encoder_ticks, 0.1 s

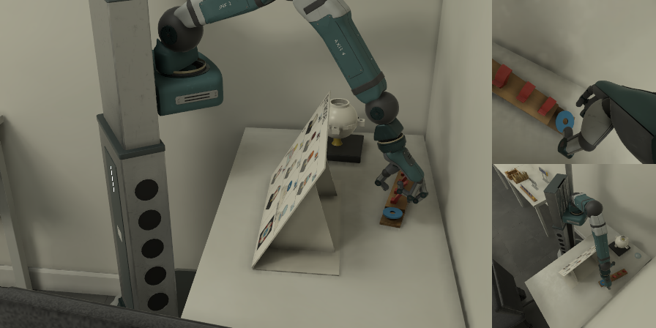R joints 52 57 89 14 0, 436 -450 64, -18 22 -96, 60 -75 -29, 31, tips 16 15 108, 16 79 108, 6 44 74. Torso joints 679. Base. Camera -426 -1558 887, 34 81 -47, 92 -40 -2
2635,2695,3056,2210,2048,31,16,15,108,16,79,108,6,44,74,679,0,0,2048

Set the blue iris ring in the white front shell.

2635,2694,3057,2207,2047,31,17,16,110,15,79,108,6,43,74,679,0,0,2048
